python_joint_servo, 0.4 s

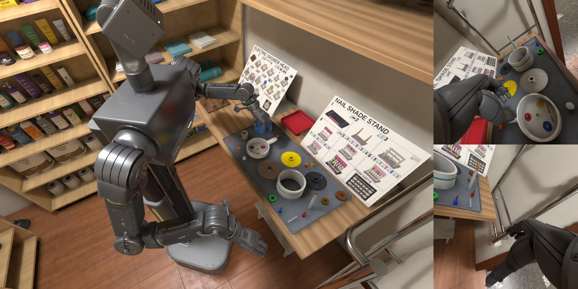R joints -17 18 -9 131 3 -75 19, 380 -199 138, 0 0 -100, 100 0 0, 81, tips 13 -10 103, 18 89 104, 3 90 105, -11 90 102, -24 88 86. L joints -32 38 20 128 53 -64 -17, 340 325 164, -1 0 -100, -91 42 1, 23, tips 13 -21 105, 20 -58 105, 5 -57 105, -8 -34 56, -18 -33 50. Torso joints 931. Base. Camera 415 -419 925, -26 60 -75, 96 27 -11
right.servo_j([-0.290, 0.313, -0.161, 2.278, 0.053, -1.307, 0.333])
right.gripper.move(0.081)
right.move_thumb(0.013, -0.010, 0.103)
right.move_index(0.018, 0.089, 0.104)
right.move_middle(0.003, 0.090, 0.105)
right.move_ring(-0.011, 0.090, 0.102)
right.move_little(-0.024, 0.088, 0.086)
left.servo_j([-0.556, 0.661, 0.345, 2.233, 0.923, -1.116, -0.293])
left.gripper.move(0.023)
left.move_thumb(0.013, -0.021, 0.105)
left.move_index(0.020, -0.058, 0.105)
left.move_middle(0.005, -0.057, 0.105)
left.move_ring(-0.008, -0.034, 0.056)
left.move_little(-0.018, -0.033, 0.050)
torso.move(0.931)
base.move(0.000, 0.000, 0.000)

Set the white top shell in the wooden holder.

left.servo_j([-0.566, 0.621, 0.340, 2.243, 0.924, -1.123, -0.360])
left.move_ring(-0.009, -0.033, 0.055)
left.move_little(-0.017, -0.033, 0.050)
